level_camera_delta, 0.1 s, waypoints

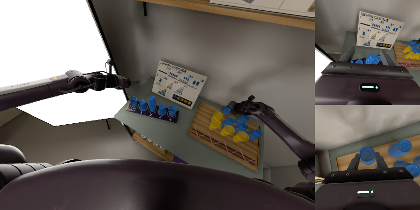R 559 670 425, 28 82 50, 76 13 -64, 48. L -153 438 481, 54 54 64, 82 -16 -55, 77. Base. Camera 1563, 0 83 56, 100 0 0

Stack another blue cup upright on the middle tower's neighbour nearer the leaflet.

R481486513510500514499 L521505493503509491500 B500500500
